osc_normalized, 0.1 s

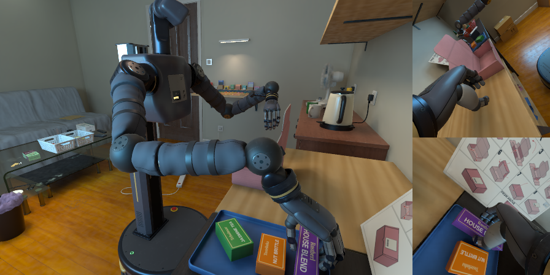R 672 -400 800, 0 0 -100, 100 1 0, 35, tips 16 21 124, 21 71 125, 4 71 125, -12 71 121, -27 70 109. L 475 239 880, 11 -16 -98, -11 98 -17, 28, tips 15 -25 124, 21 -69 125, 4 -68 125, -12 -69 121, -27 -71 109. Base. Camera 631 -799 1154, -41 86 -31, 91 43 -1

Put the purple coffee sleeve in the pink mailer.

[-0.005, 0.002, 0.092, 0.000, 0.000, 0.000, 0.57, 0.000, 0.000, 0.000, 0.000, 0.000, 0.000, 0.000, 0.000, 0.000, 0.000, 0.000, 0.000, 0.000, 0.000, 0.000, 0.000, 0.000, 0.000, 0.000, 0.000, 0.000, 0.42, 0.000, 0.000, 0.000, 0.000, 0.000, 0.000, 0.000, 0.000, 0.000, 0.000, 0.000, 0.000, 0.000, 0.000, 0.000, 0.000, 0.000, 0.000]
